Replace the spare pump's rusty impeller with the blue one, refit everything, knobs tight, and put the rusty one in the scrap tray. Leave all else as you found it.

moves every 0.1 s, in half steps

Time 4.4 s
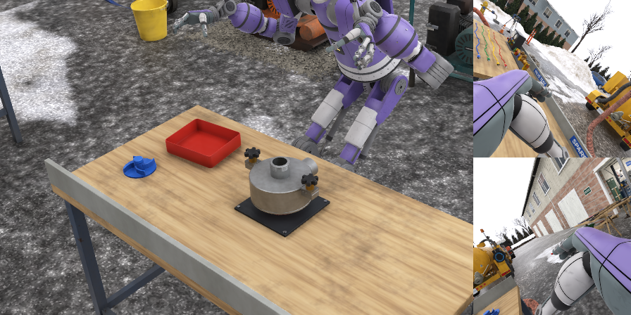C534 R435752849480531407405470510096t515488623i521606624m504606625r487607622e528786910 L560707676422529445444508583096t515512623i521394624m504394625r487393622e637747721

hold
B501501500
B502503501
B504507502
B506511503
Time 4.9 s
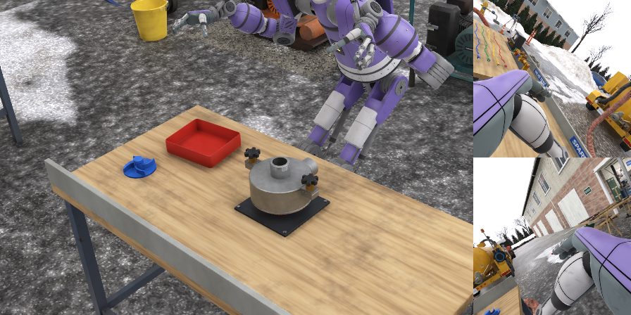C534 R435752847480531407405470510096t515488623i521606624m504606625r487607622e528786909 L560706674422529444444508582096t515512623i521394624m504394625r487393622e638747720

B508514504
B509517504
B511520505
B513524506
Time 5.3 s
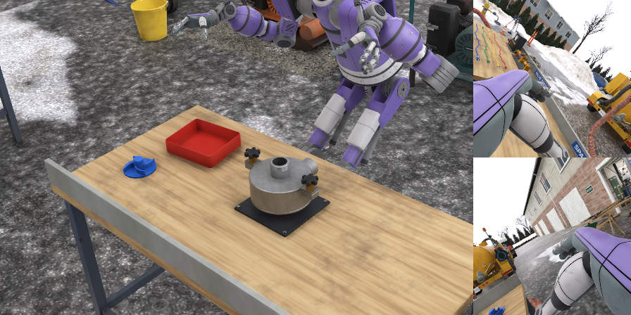C534 R436752838481531407405470509096t515488623i521606624m504606625r487607622e528786900 L563706667423529443443508582096t515512623i521394624m504394625r487393622e640747713

B515527507
B517529508
B518531509
B519534509
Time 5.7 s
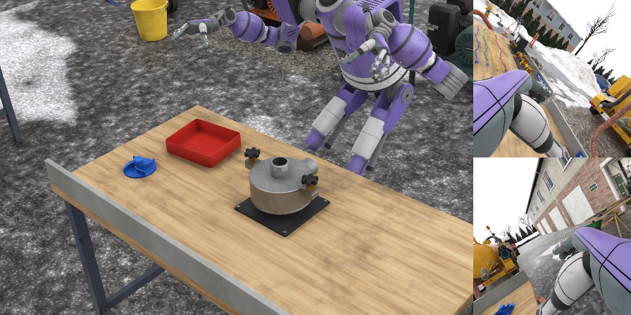C534 R437752821483531406405470507096t515488623i521606624m504606625r487607622e528786886 L568706652424529442441508580096t515512623i521394624m504394625r487393622e644747701

B520536509
B521538510
B521539510
B522540511
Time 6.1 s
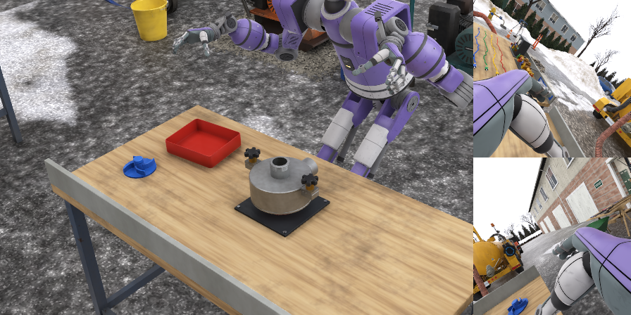C534 R439752800486531406405470504096t515488623i521606624m504606625r487607622e528786867 L575707635426529440439508579096t515512623i521394624m504394625r487393622e650747685

B523541511
B523542511
B523542511
B523542511
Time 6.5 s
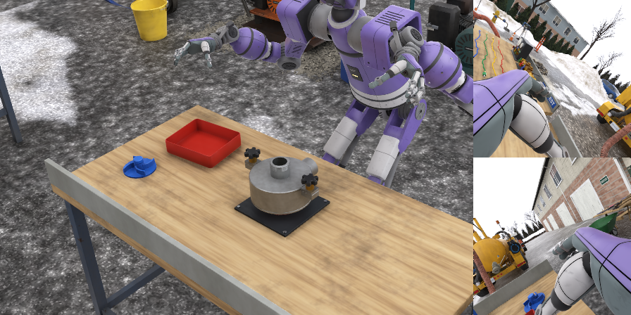C534 R443752775489531406405470501096t515488623i521606624m504606625r487607622e530786846 L584707615428529437436508577096t515512623i521394624m504394625r487393622e657747668

B523541511
B522540510
B522538510
B521537510
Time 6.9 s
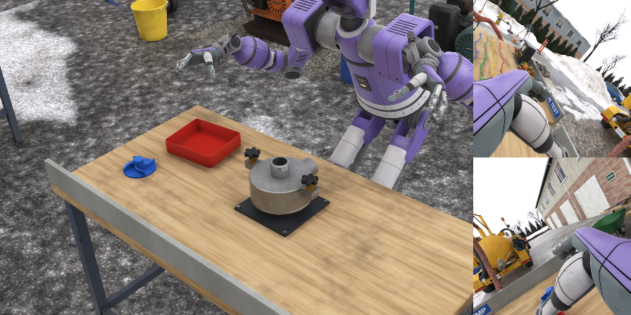C534 R447752752492531405405470498096t515488623i521606624m504606625r487607622e531786825 L592707596430529435434508575096t515512623i521394624m504394625r487393622e663747652

B520537510
B519535509
B518532509
B517530508
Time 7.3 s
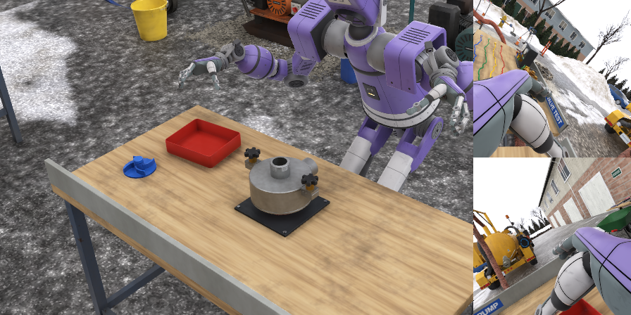C534 R451752732494531405405470496096t515488623i521606624m504606625r487607622e533786807 L601707580431529433432508573096t515512623i521394624m504394625r487393622e670747637

B515527507
B514525506
B512521506
B510518505
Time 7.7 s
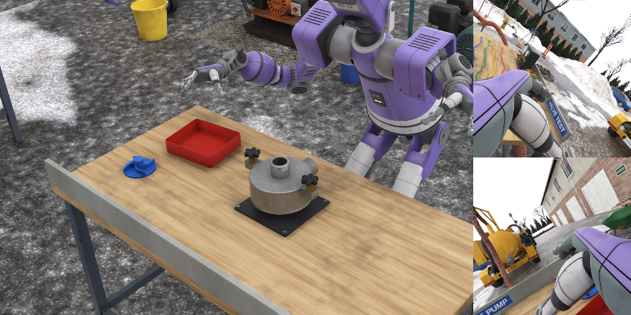C534 R454752718496531405405470494096t515488623i521606624m504606625r487607622e535786795 L607707569433529432431508572096t515512623i521394624m504394625r487393622e675747627

B508515504
B506511503
B505508502
hold
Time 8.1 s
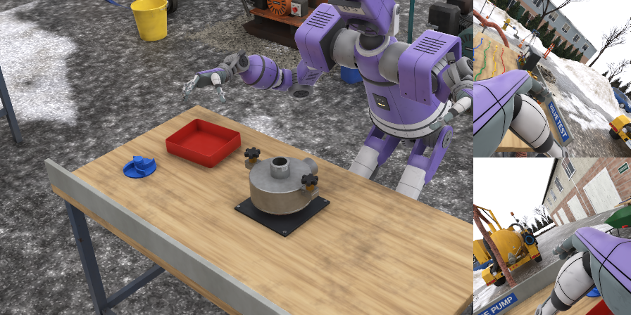C534 R456752711497531405405470493096t515488623i521606624m504606625r487607622e536786789 L610707563433529431430508571096t515512623i521394624m504394625r487393622e678747622

hold
hold
hold
hold
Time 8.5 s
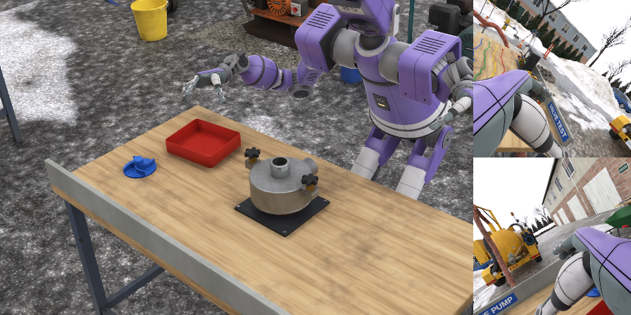C534 R455752711497531405405470493096t515488623i521606624m504606625r487607622e536786788 L610706563433529431430508571096t515512623i521394624m504394625r487393622e678747622

hold
hold
L496502501500502498500
L490508500501504496500
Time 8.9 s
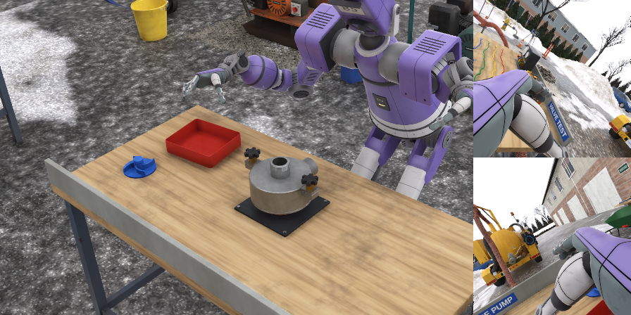C534 R456752711497531405405470493096t515488623i521606624m504606625r487607622e536786788 L609707563433530432431508572096t515512623i521394624m504394625r487393622e678747622

L482514499503506494500e493504495
L474518499504510491500e486510489
L465520501504514489500e482512486
L457524502505518487500e480512486
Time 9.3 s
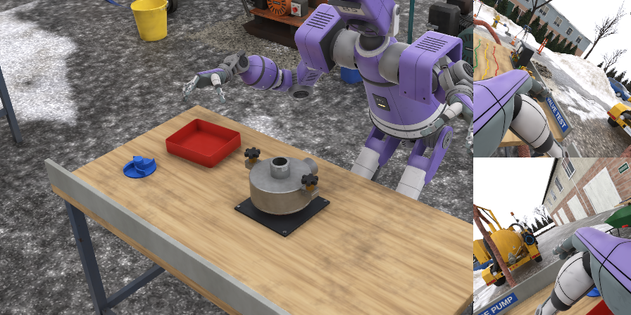C534 R456752711497531405405470493096t515488623i521606624m504606625r487607622e536786788 L603711564430536438437511577096t515512623i521394624m504394625r487393622e675749620

L450528505505520485500e478512486
L442530507504522480500e471512480
L432532513502526478500e468512477
L423532518503530476500e464510475
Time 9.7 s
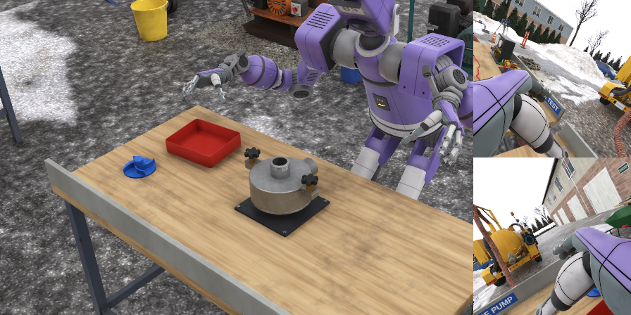C534 R456752711497531405405470493096t515488623i521606624m504606625r487607622e536786788 L590718566427547451453517587096t515512623i521394624m504394625r487393622e670751617

L420530523501532476500e462506474
L415528528497536473500e459504472
L412528534494538470500e457500471
L411524540492540468500e455494469
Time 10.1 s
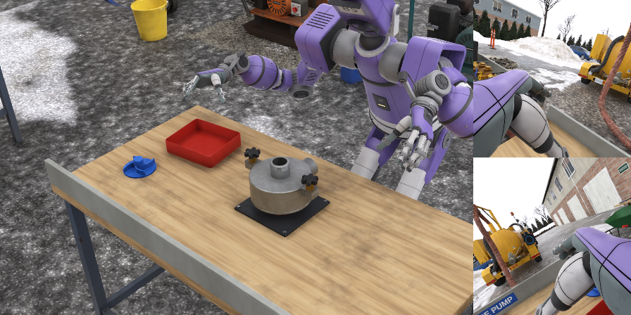C534 R456752711497531405405470493096t515488623i521606624m504606625r487607622e536786788 L573724573428561468480526594096t515512623i521394624m504394625r487393622e662751611

L412522544490540467500e457488469
L417522547488540467500e459486472
L421520550484540468500e456482475
L427520551482540468500e460476476
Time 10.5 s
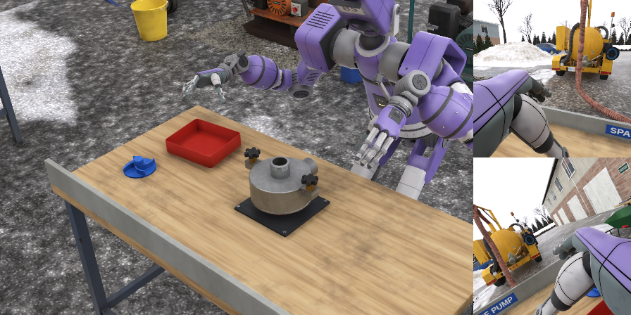C534 R456752711497531405405469493096t515488623i521606624m504606625r487607622e536786788 L557729584437575480514537592096t515512623i521394624m504394625r487393622e652748605

L433520550482538468500e462472476
L442520548480536468500e463468479
L451516543479532470500e467466481
L460518539479530470500e472464484
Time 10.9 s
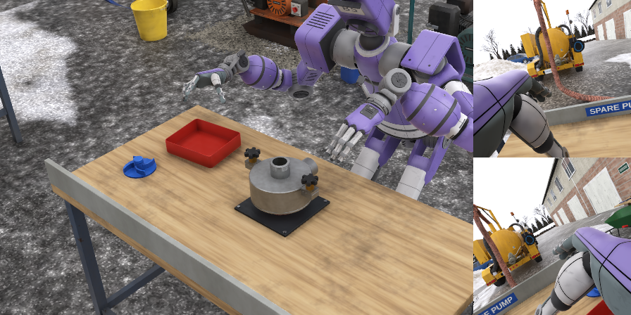C534 R456752711497531405405470493096t515488623i521606624m504606625r487607622e536786788 L546733593451585482545543579096t515512623i521394624m504394625r487393622e644742601

L466516536479528471500e474464487
L474516530483524474500e480468490
L479514524484520477500e482472490
L484512517485516481500e487472493
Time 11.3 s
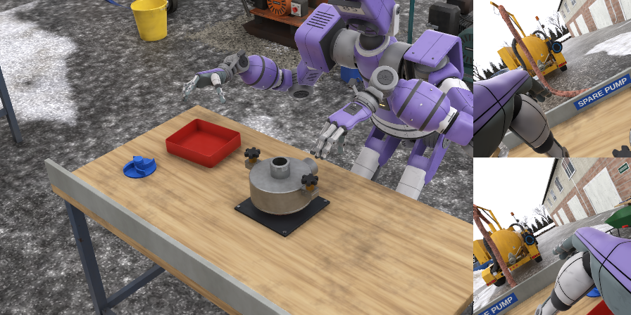C534 R456752711497531405405470493096t515488623i521606624m504606625r487607622e536786788 L541737599463590477564542564096t515512623i521394624m504394625r487393622e639735598

L487512514487514485500e491476496
L492508511490510488500e493480497
L495506507494508491500e496488497
hold
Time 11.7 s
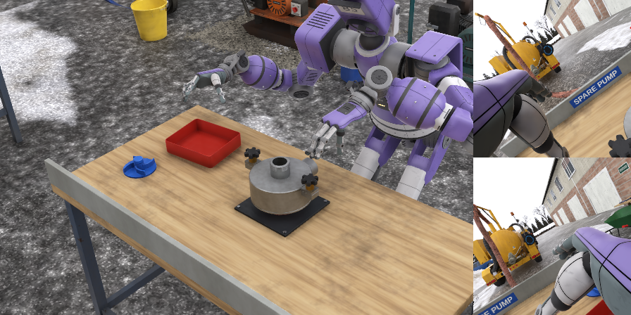C534 R456752711497531405405470493096t515488623i521606624m504606625r487607622e536786788 L540738601469591473572541557096t515512623i521394624m504394625r487393622e637731597

L500500500498502498500
hold
hold
hold
R503500486508498502500t500505501i500495501m500494500r500495500 L493510505505500497500t500495501i500505501m500506500r500506500
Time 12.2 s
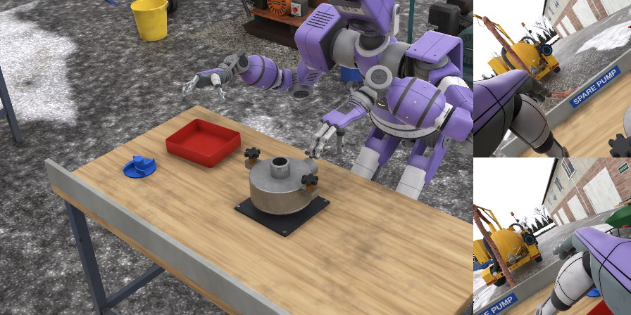C534 R456752711497531405405470493096t515488623i521606624m504606625r487607622e536786788 L540738601470591473572541556096t515512623i521394624m504394625r487393622e637731597

R508498471515494505500t500511501i500489501m500489500r500489500 L486520511510500490500t500489501i500511501m500511500r500511500
R513496456523490507500t500511501i500488501m500488500r500488500 L479532516513500484500t500489501i500512501m500512500r500512500
R515496444529486508500t500512500i500488500m500488500r500488500 L471538521518500481500t500488500i500512500m500512500r500512500
R518494438533486508500t500512500i500489500m500488500r500488500 L469544523521498478500t500488500i500511500m500512500r500512500
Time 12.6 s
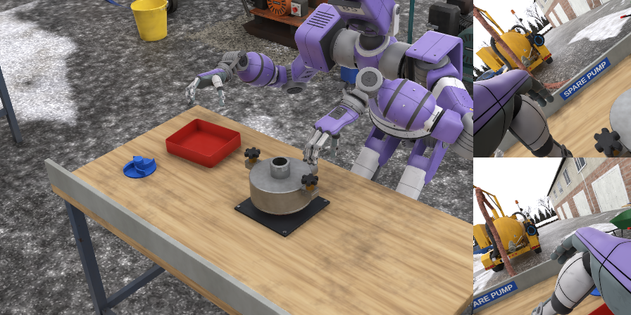C534 R458752703501545410407468483077t515500624i521592626m504593625r488593622e528781790 L536744604478596481575528559077t515500624i521408626m504407625r488407622e629732597

R523494435537486511500t500505500i500501500m500497500r500494500 L466548526523498476500t500495500i500499500m500503500r500506500
R525496436535486511500t500510500i500496500m500497500r500494500 L469544523521500478500t500490500i500504500m500503500r500506500
R527498436535484511500t500502500i500498500m500498500r500498500 L474538519518500481500t500498500i500502500m500502500r500502500
R528498438535484509500t500504500i500497500m500495500r500496500 L481530515513500484500t500496500i500503500m500505500r500504500
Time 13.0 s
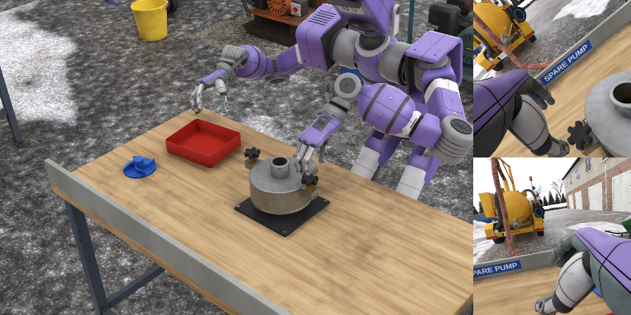C534 R463752690506566425412468465061t515511624i521586626m504587625r488585622e512769791 L531753609495600496578507563060t515489624i521414626m504413625r488415622e617733597

R528498438535484509500i500496500m500496500r500498500 L486522511508500489500i500504500m500504500r500502500
R527498444533486510500t500511500i500494500e424406483 L493512507505500495500t500489499i500506500
R526500450529488510500t500501500i500499500e435410479 Lt500499500i500501500
R525500456525490507500t500498500i500499500m500499500e445430467 L500500500t500502500i500501500m500501500e502492498
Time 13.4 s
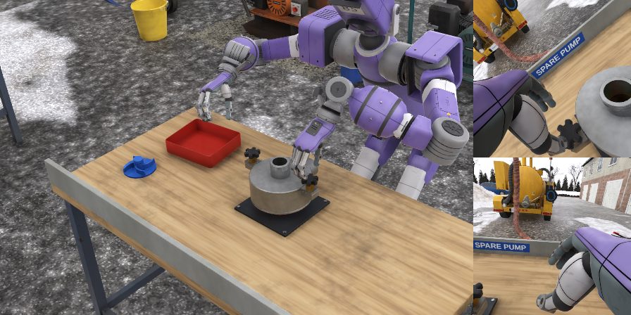C534 R468753679508582443418473449051t515516625i521581626m504583625r488583622e496750788 L529757611500600500578500563050t515483624i521419626m504417625r488417622e613734597

R523502458523492507500i500501500e453476446 Li500499500
R525502456523490507500e460522423
R532504449525488507500
R540502441529486508500
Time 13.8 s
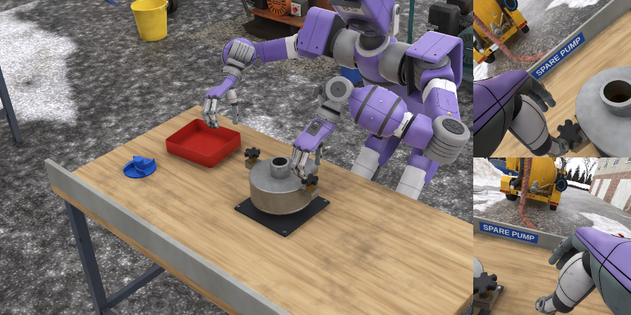C534 R473754671507591459423479440056t515511625i521582626m504582625r488583622e488750773 L529756611500600500578500563056t515488624i521418626m504418625r488417622e614733597

R547504436533486508500
R552504433537484511500
R549504438535484511500
R548504444533486510500
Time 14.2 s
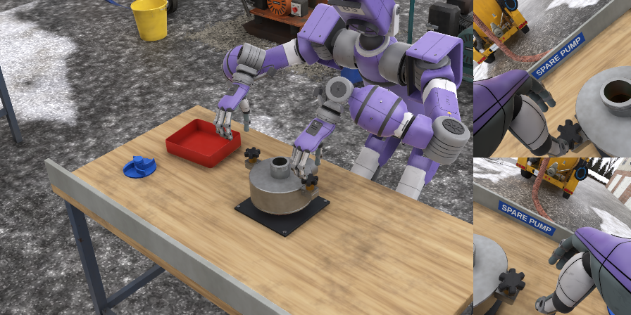C534 R483755659504598482431490429056t515511624i521582626m504582625r488583622e481751746 L529756611500600500578500563056t515489624i521418626m504418625r488417622e614733597

R544506450529488508500e492468407
R536506462521490506500e497466432
R523504476513494505500e498474459
R512502490e500486482
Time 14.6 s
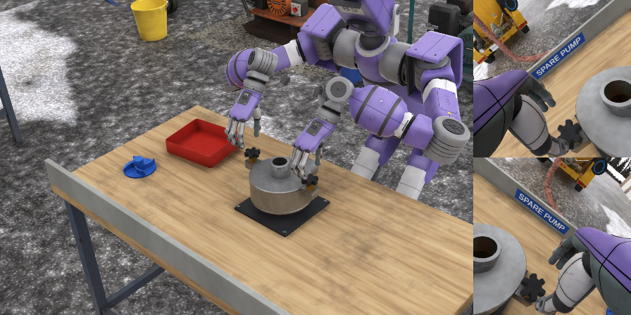C534 R490756651500600499436499423056t515511624i521582626m504582625r488583622e480745731 L529756611500600500578500563056t515489624i521418626m504418625r488417622e614733597

R505502497502498500500e502496492
hold
hold
hold
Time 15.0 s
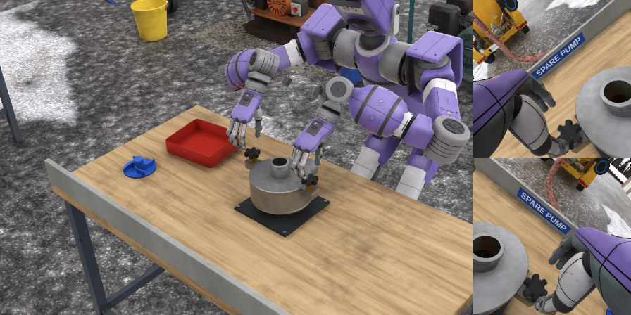C534 R490757651500600500437500423056t515511624i521582626m504582625r488583622e480745730 L529756611500600500578500563056t515489624i521418626m504418625r488417622e614733597

hold
R500504500500508500500e498494500 L502504502500494500500
R500510500500516500500e496490501 L504510503500486500500
R502516500500522500500e496486497 L506516503498476500500
R502520502500524500500e496484499 L506520503498472500500
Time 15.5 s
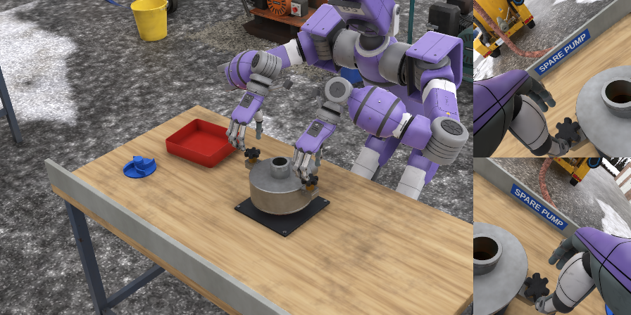C534 R490758651500600500430500429056t515511624i521582626m504582625r488583622e480743730 L530758611500600500572500570056t515489624i521418626m504418625r488417622e613734597

R502526502500522500500e498488500 L505526505500476498500
R502532502500516500500t500503500i500498500m500497500r500497500e497488506 L506532503500482498500t500497500i500502500m500503500r500503500
R502536500t500509500i500492500m500491500r500492500 L504536501t500491500i500508500m500509500r500508500
R500532500t500512500i500489500m500488500r500488500 L502536500t500488500i500511500m500512500r500512500
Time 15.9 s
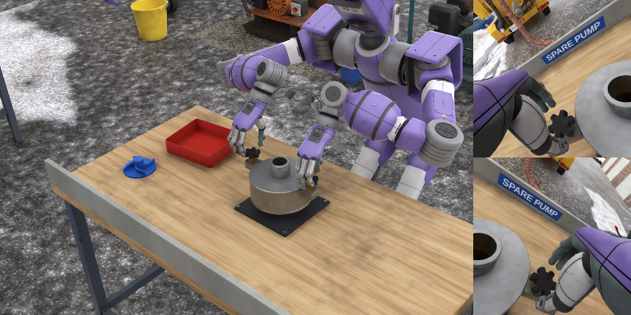C534 R491764651500600500422500437050t515514625i521580626m504579625r488580622e479741731 L531764612501600500562500578050t515486624i521420626m504421625r488420622e611736598

R500522500t500511500i500488500m500488500r500488500 L500524500t500489500i500512500m500512500r500512500
Rt500510500i500487500m500488500r500488500 Lt500490500i500513500m500512500r500512500
Rt500498500i500486500m500501500r500488500 Lt500504500i500513500m500500499r500512500
Rt500506498i500496498m500497498r500496500 Lt500495499i500504499m500503499r500504500
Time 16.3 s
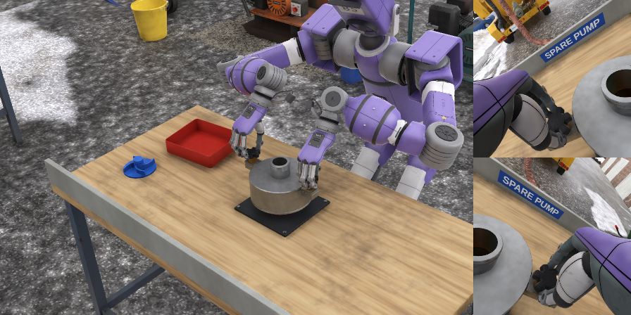C534 R490767651500600500422500437034t515521625i521568627m504571627r488564622e479743732 L530767612500600499562500579034t515480625i521432627m504429627r488436622e611738598

Rt501519495i499491496m500494497 Lt501481495i500508496m500506497
Rt503532490i499486494m500490497 Lt502468490i499514494m500510497
Rt503533489i499482494m501489496 Lt503467489i499517494m501511497
Ri500481494m501487496r500499500 Li499519494m501513496r500501500
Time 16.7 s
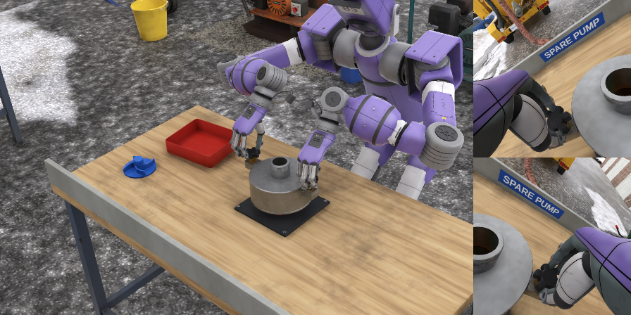C534 R491767651500600500422500437031t515524624i521568625m503572625r488564622e479743732 L531767612501600500562500578031t516476624i521432625m503429626r488436622e611738598

Rm501486496
Ri499480494r500498500 Lt502469489i499520494m501514496r500502500
Rt503531489 Lr500502500
hold
R500500500500498500500t503528491i500482495r500499500 L500500500500496500500
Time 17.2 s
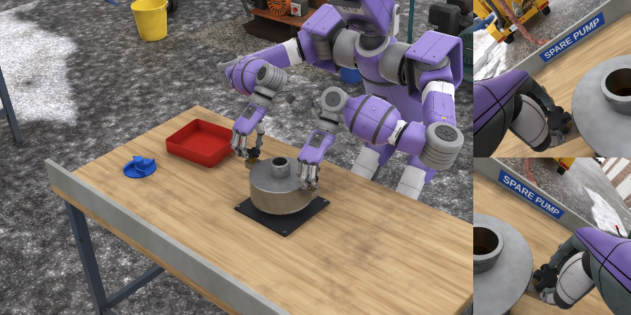C534 R491767651500600500422500437030t515524624i521568625m504572626r488562622e479743732 L531767612500600499562500578030t516476624i520433625m504429626r488438622e611738598

R500500500500486500500t502522494i500486496m501488497 L502500500500484500500t502468489i500520494m501515496r500501500
R500500500500470500500 L502500502500470500500t502471491i500518495m501514496e477490502
R500502500500462500500 L502500502500462500500t501477493i500514496m500512496e469476502
R500502500500460500500t502523493 L502500502500460500500t502474492i499516495m500514496e469470502
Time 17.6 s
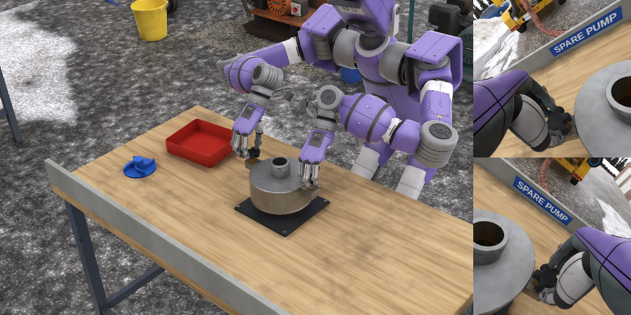C534 R490767651500600500431500427031t515524624i521568626m504571626r488561622e479742736 L531767612500600499551501586030t515476624i522433626m504429626r488439622e607736599

R500500500500460498500t502525493i499485496 L502502502502460500500t503471490i499518494m500515495e469472504
R500500500500462498500t502528491i499483495m500487496 L502502502500462500500t504468489i499520494e471474504
R500500500498476500500t502531489i499481494 L502500502500476500500
Rt501524493i500486496m500489497 Lm501515495
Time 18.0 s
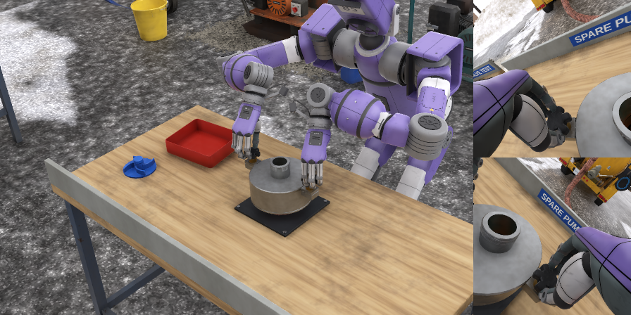C534 R490767651500600500454500411030t515524624i521567626m503571626r488561622e478742741 L531767612500600499525501597030t515476624i522433626m504429626r488439622e602731599

Rm501489497 Li498520493
Rt501525493i500485496
Rt502528491i499483495m501487496
Rt502531490i499481494
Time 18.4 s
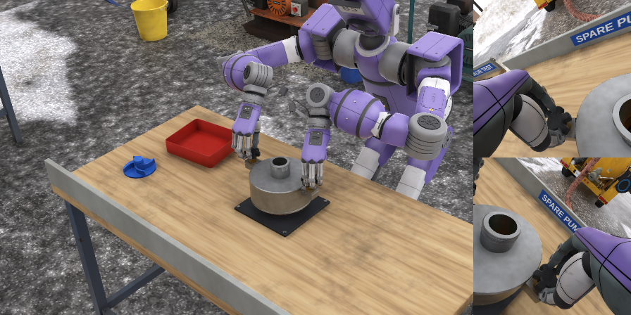C534 R490767651500600499454499411031t515524624i522567626m504571626r488561622e478742741 L531767612500600499525501597030t515476624i521433626m504429626r488439622e601731599

R502502500t502533488m501486495
Ri499480493m501485495r500499500
hold
hold
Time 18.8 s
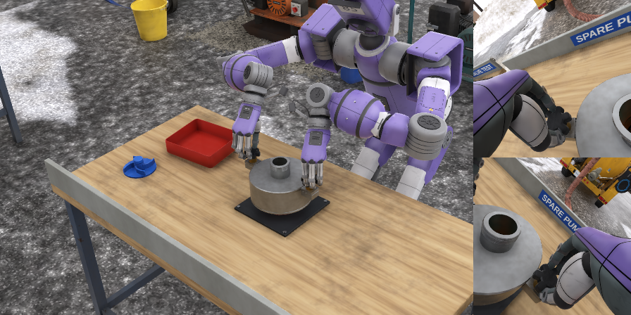C534 R490767651500600499454499411030t515524624i522567626m504571626r488561622e478742741 L531767612500600499525501597030t515476624i521433626m504429626r488439622e601731600

R500500500t501517496i499490497m500492498 L500498498t502483496i500510497m500508498e500490500
R498498498t501500500i500500501m500499500r500501500 L499498496t499500500i500501500m500501500e502484498
R497498495t500499500i500501500m500501500r500502500 L499496494t500501500i500499500m500499500r500499500
R497498493t500499500i500502500m500502500r500503500 L500498492t500501500i500498500m500498500r500498500
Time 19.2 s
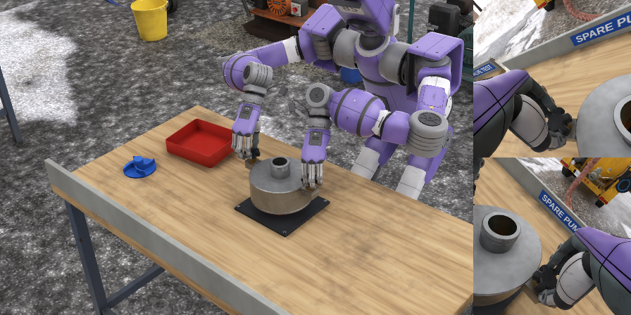C534 R490767650500600500454500411034t515521625i522568626m504572626r488562622e478742741 L531767612500600499525501597034t515480625i521432626m504428626r488439622e602729599

R497498493t500500499i500503500m500503500r500503500 L498498491i500497500m500497500r500497500
R493500493500502500500t500500499i500504500m500503500r500503500 L496498491500502500500t500500499i500496500m500497500r500496500
R483500495500510500500t501495499i500509499m500507499r500512500 L483498495500514500500t500504499i500490499m500493499r500487500
R470498496502518500500t500492499i500512499m500510499r500513500 L468498496500528500500t500508499i500487499m500489499r500482500
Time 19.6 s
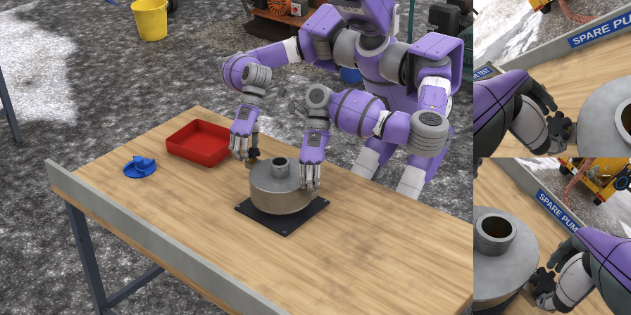C534 R488767649500600500451500413048t517514624i522575625m504578626r488570622e478742740 L529767611500600499531501595048t513487624i521425625m504423626r488430622e602729599

R459498492500516500500t499493500m500507500r500511500 L453498493500536500500i500490500m500493500
R453498481m500503500r500510500 L446498483502536500500t503503500m500497500r500491500
R463500460 L454500466502536500500t504499500
R482500444t498504500 L471500450500536500500t503496501
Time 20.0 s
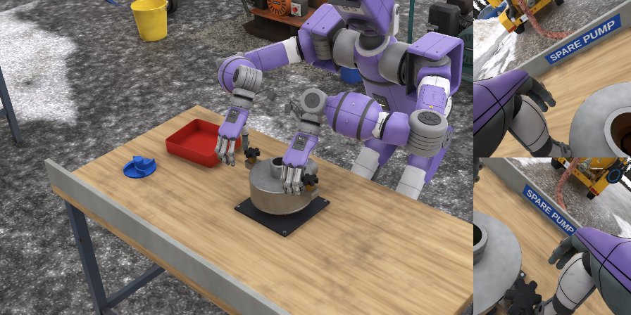C534 R480767644500600500446500416064t512503624i522582625m504583626r488582622e478742737 L519766607501600500554500584063t518496624i521417626m504417626r488418622e602729599

R513500441t500507501 L504502446500536500500t500493501e551496488
R542500451t504508501 L533502457500538502500t497492500
R563500480500500500500t507507501 L553502488500538502500t494494500
R569500509t509503501 L557502519500538500500t492499500
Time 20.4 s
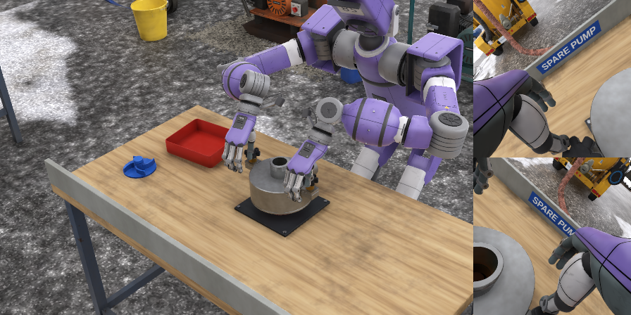C534 R488766637500600500446500416051t512517624i522582625m504583625r488583622e480742727 L524766600500600499574501567050t517482624i521417626m504417626r488417622e614729597

R549500542t508498500 L541502551502532498500t494503500
R523502561t505495500 L517502569502526498500t497507500
R484502562t501494500 L485502568t501508500
R456502548t497493500 L457502553500506500500t505506500e448496504
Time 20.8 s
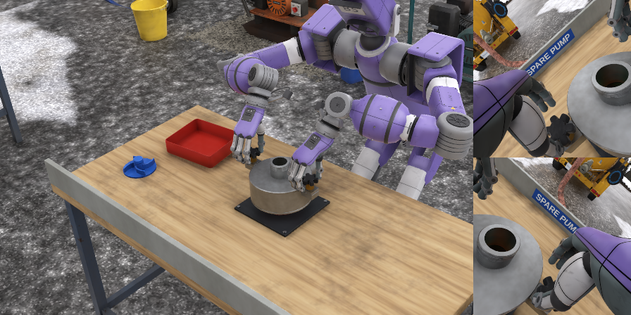C534 R491766647500600500446500416055t522513624i522582625m504583625r488583622e479742734 L527766612500600500583500555058t508490624i521417626m504417626r488417622e618729596

R439502519t495494500 L439502521t507503501
R438500486t493497500 L437500488t508498501
R454500454t493501500 L457502457
R481500439t494505500 L484502438t502491500
